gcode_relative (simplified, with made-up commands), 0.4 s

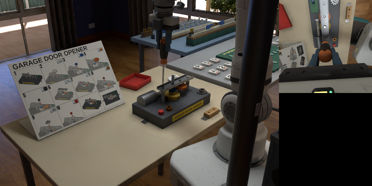R 457 36 292, 1 0 -100, -95 -30 -1, 31. Base. Camera -491 636 645, 80 -41 -44, -47 -88 -3

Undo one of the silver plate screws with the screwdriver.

G91 G1 X0.0 Y-0.4 Z7.6 A-0.1 B-0.2 C19.5 S21.7
